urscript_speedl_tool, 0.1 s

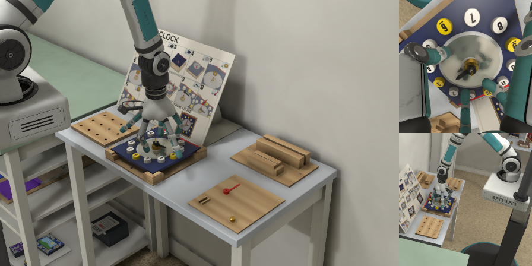R -131 862 1471, 0 100 0, 64 0 77, 67, tips 0 -50 146, 113 -36 129, 22 30 140, -22 30 140, -113 -36 129. Base. Camera 923, -1 49 87, 100 1 0

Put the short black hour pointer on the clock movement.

speedl(in_tool([-0.009, -0.003, 0.001, 0.00, 0.00, 0.11]), a=5)
rq_move(176)
set_thumb([0.000, 0.035, -0.034])
set_index([0.000, 0.000, 0.000])
set_middle([-0.023, -0.031, -0.004])
set_ring([0.023, -0.028, -0.004])
set_little([0.000, 0.000, 0.000])
set_base([0.000, 0.000, 0.00])
